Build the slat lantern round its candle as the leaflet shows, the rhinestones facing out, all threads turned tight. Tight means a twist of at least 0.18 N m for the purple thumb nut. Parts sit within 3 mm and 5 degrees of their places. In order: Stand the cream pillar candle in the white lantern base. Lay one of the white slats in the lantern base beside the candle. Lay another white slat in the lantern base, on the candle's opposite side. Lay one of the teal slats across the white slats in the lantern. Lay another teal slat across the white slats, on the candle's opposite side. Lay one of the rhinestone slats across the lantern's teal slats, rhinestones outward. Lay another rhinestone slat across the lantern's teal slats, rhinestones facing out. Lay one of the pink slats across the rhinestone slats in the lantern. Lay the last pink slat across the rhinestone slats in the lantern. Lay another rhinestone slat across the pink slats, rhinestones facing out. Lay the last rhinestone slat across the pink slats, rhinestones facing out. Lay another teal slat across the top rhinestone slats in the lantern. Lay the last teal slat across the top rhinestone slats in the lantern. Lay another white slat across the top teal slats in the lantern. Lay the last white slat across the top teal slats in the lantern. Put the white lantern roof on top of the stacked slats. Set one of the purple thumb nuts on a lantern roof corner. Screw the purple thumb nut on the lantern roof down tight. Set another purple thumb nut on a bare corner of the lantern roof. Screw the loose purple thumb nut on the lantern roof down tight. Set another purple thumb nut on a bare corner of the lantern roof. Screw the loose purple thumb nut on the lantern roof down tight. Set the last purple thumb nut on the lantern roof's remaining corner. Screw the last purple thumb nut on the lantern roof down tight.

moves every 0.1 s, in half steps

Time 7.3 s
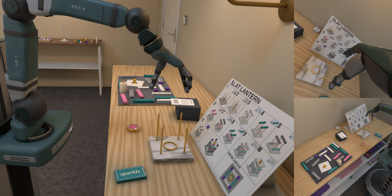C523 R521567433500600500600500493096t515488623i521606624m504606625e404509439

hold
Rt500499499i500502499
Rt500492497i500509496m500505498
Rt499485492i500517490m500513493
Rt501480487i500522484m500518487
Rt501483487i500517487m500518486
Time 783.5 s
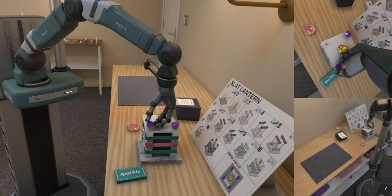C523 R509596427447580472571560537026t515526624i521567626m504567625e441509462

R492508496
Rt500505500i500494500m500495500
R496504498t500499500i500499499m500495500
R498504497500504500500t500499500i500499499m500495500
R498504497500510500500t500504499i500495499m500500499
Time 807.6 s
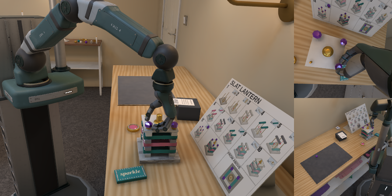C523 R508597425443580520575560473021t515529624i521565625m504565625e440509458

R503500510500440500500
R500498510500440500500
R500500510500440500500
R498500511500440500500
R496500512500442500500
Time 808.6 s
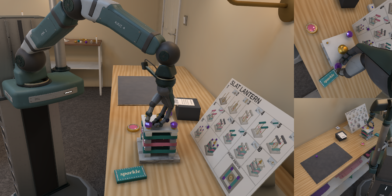C523 R508596427449580469568560541021t515529624i521565625m504565625e441507462

R497502502500500500500
hold
hold
R496506501t500504500i500496500m500495500
R490510500i500495500
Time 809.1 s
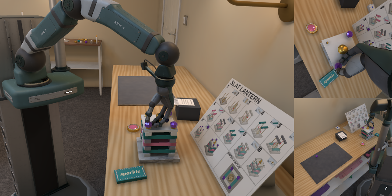C523 R508597427449580469569560541017t515530624i521562625m504563625e440507463

R490510500i500495500m500495500
R493508500501502502500t500503500i500501500m500495500
R493506497501504502500t500498500m500495500
R495506496501510502500m500495500
R497506495501526502500t500501500i500499500m500499500
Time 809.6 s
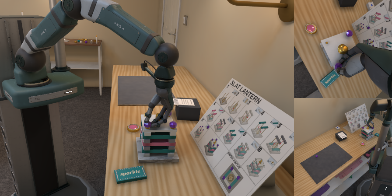C523 R507598427447580472571560537015t515530624i521563625m504557626e440507462

R498504494500546500500t501506499i500495499m500500499
R499504488500576500500t501508499i500494499m500499499
R498504484500602500500i500496499
R497506482500616500500m501496499
R493504483500620500500
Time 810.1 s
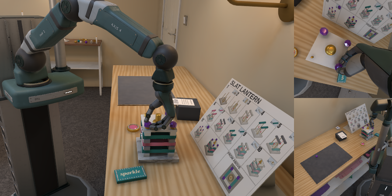C523 R507597426443580520576560474012t513531624i521560625m504558625e440509459

R490504485500620500500
R487506489500618500500
R486506490500618500500
R485506496501616502500t504506499m500497499
R486506500501614502500
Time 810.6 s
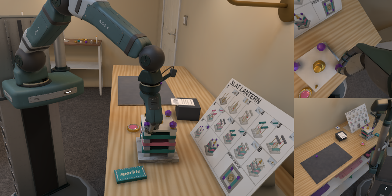C523 R506597424490580559513560421011t513533624i521558625m504559626e434504457

R485506503500612500500t503506498
R486506508500612500500
R486506512501610502500
R490508514501608502500
R494508516500606500500
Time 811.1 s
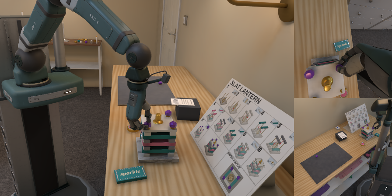C523 R503597424545580540441560446009t514535623i521558624m504561626e428497461

R498508518500606500500
R501508519500604500500
R506508518500602500500
R508508514501596502500
R510508507500562500500
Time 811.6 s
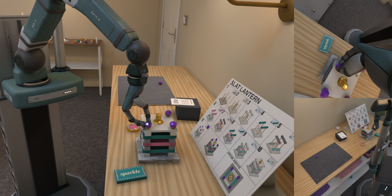C523 R502597426559580491421560512009t516535623i521558625m504561626e426494466

R510508500500524500500
R510508497500506500500
hold
hold
R506504498t499500500i500501500m500498499
